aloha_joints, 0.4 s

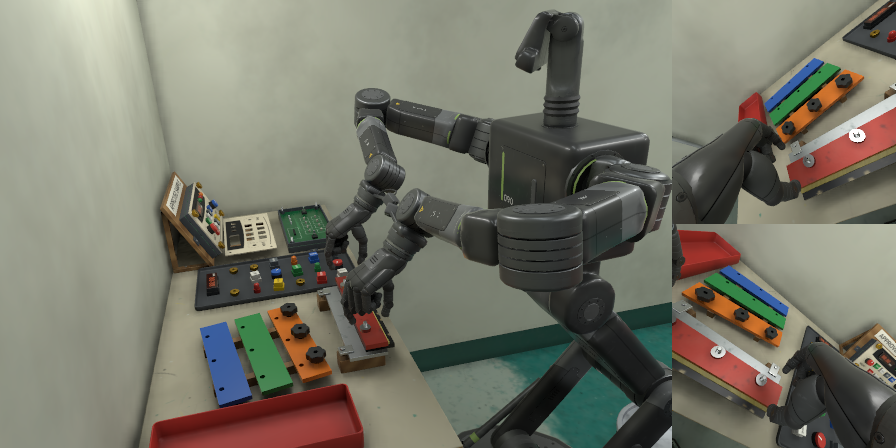R joints 110 44 -116 129 53 -71 96, 422 -144 111, 0 0 -100, 100 -2 0, 34, tips 15 13 124, 15 80 126, 6 43 74, -10 40 66, -22 39 59. L joints 100 33 -104 122 53 -81 98, 436 82 110, 0 0 -100, -100 -5 0, 33, tips 15 -14 124, 15 -80 125, 6 -43 74, -10 -40 66, -22 -39 60. Torso joints 311. Base. Camera 652 870 637, -19 -91 -38, -97 23 -7
[1.740, 0.580, -1.814, 2.136, 0.929, -1.422, 1.708, 0.34, 0.015, -0.014, 0.124, 0.015, -0.080, 0.125, 0.006, -0.043, 0.074, -0.010, -0.040, 0.066, -0.022, -0.039, 0.060, 1.917, 0.774, -2.023, 2.259, 0.926, -1.245, 1.674, 0.35, 0.015, 0.013, 0.124, 0.015, 0.080, 0.126, 0.006, 0.043, 0.074, -0.010, 0.040, 0.066, -0.022, 0.039, 0.059, 0.311, 0.000, 0.000, 0.000]

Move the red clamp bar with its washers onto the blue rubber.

[1.741, 0.626, -1.817, 2.173, 0.919, -1.375, 1.641, 0.35, 0.015, -0.014, 0.124, 0.014, -0.080, 0.125, 0.006, -0.043, 0.074, -0.010, -0.040, 0.065, -0.021, -0.039, 0.060, 1.917, 0.772, -2.023, 2.257, 0.926, -1.245, 1.673, 0.35, 0.015, 0.013, 0.124, 0.015, 0.080, 0.126, 0.007, 0.044, 0.074, -0.010, 0.040, 0.066, -0.021, 0.040, 0.060, 0.311, 0.000, 0.000, 0.000]
